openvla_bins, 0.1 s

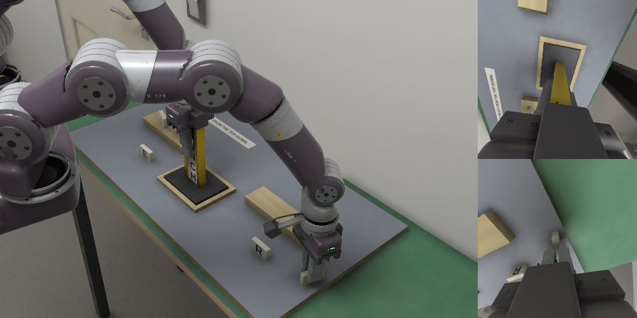R 142 219 1099, -1 81 59, 41 54 -73, 10. L -105 -24 1292, 2 80 60, -77 39 -50, 20. Base. Camera 871, 0 -81 -59

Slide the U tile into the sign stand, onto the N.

128 121 123 128 126 126 0 128 122 123 128 128 128 93 128 128 128
